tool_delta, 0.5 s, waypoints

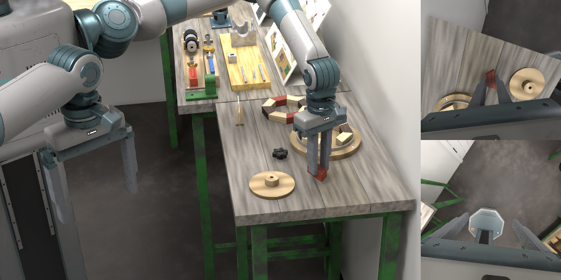R -244 680 957, 0 100 0, -81 0 -59, 128. L 218 919 1390, 0 100 0, -87 0 -50, 25. Base. Camera 1760, -3 51 86, 100 6 0

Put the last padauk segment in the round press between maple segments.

R500500500500500500500 L459448450500500427475 B500500500
